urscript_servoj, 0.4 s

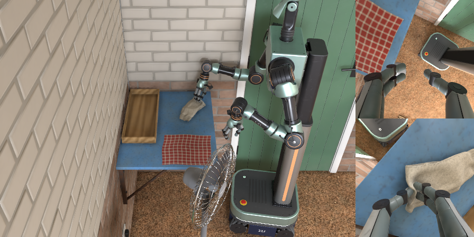R joints 10 4 91 18 -92 -54, 508 -207 849, 15 24 -96, 54 79 29, 0, tips 0 -11 145, 12 5 147, -12 8 146. L joints -25 17 143 25 -109 48, 276 227 942, 8 -15 -98, -87 -49 1, 36, tips 0 27 146, 12 -26 147, -12 -26 146. Torso joints 800. Base. Camera 306 1819 2322, 13 -77 -63, -99 -16 -1
servoj([0.1765, 0.0774, 1.5966, 0.3224, -1.6116, -0.9400]) # right
rq_move(254) # right
set_thumb([0.000, -0.011, 0.145]) # right
set_index([0.012, 0.005, 0.147]) # right
set_middle([-0.012, 0.008, 0.146]) # right
servoj([-0.4366, 0.2968, 2.5007, 0.4346, -1.9047, 0.8319]) # left
rq_move(182) # left
set_thumb([0.000, 0.027, 0.146]) # left
set_index([0.012, -0.026, 0.147]) # left
set_middle([-0.012, -0.026, 0.146]) # left
set_torso([0.800])
set_base([0.000, 0.000, 0.0000])

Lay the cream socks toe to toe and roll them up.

servoj([0.1751, 0.0807, 1.6011, 0.3249, -1.6150, -0.9387]) # right
rq_move(255) # right
set_thumb([0.000, -0.014, 0.144]) # right
set_index([0.012, 0.010, 0.146]) # right
set_middle([-0.012, 0.014, 0.146]) # right
rq_move(181) # left
set_thumb([0.000, 0.028, 0.146]) # left
set_index([0.012, -0.027, 0.147]) # left
set_middle([-0.012, -0.027, 0.147]) # left
set_base([0.000, 0.000, -0.0003])
